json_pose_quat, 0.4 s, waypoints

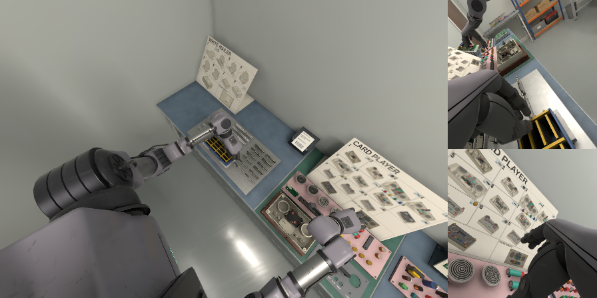R 619 -190 138, 34 -19 -92, 88 -27 38, 96, tips 15 -12 123, 26 105 124, 5 106 125, -16 106 122, -40 102 103. L 404 305 80, -6 -8 -99, -18 98 -7, 6, tips 15 -37 124, 21 -58 126, 5 -58 125, -12 -43 56, -28 -40 51. Base. Camera 193 51 869, 23 36 -90, 84 -55 0
{"right": {"position": [0.619, -0.190, 0.138], "rotation": [0.181, 0.792, 0.577, 0.084], "gripper": 0.096, "thumb": [0.015, -0.012, 0.123], "index": [0.026, 0.105, 0.124], "middle": [0.005, 0.106, 0.125], "ring": [-0.016, 0.106, 0.122], "little": [-0.040, 0.102, 0.103]}, "left": {"position": [0.404, 0.305, 0.080], "rotation": [0.033, 0.088, -0.995, 0.039], "gripper": 0.006, "thumb": [0.015, -0.037, 0.124], "index": [0.021, -0.058, 0.126], "middle": [0.005, -0.058, 0.125], "ring": [-0.012, -0.043, 0.056], "little": [-0.028, -0.040, 0.051]}, "base": [0.000, 0.000, 0.000]}

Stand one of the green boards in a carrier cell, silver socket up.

{"left": {"position": [0.438, 0.336, 0.093], "rotation": [0.056, 0.244, -0.966, 0.068], "gripper": 0.010, "thumb": [0.015, -0.034, 0.124], "index": [0.021, -0.060, 0.125], "middle": [0.005, -0.060, 0.125], "ring": [-0.012, -0.040, 0.064], "little": [-0.027, -0.038, 0.059]}}
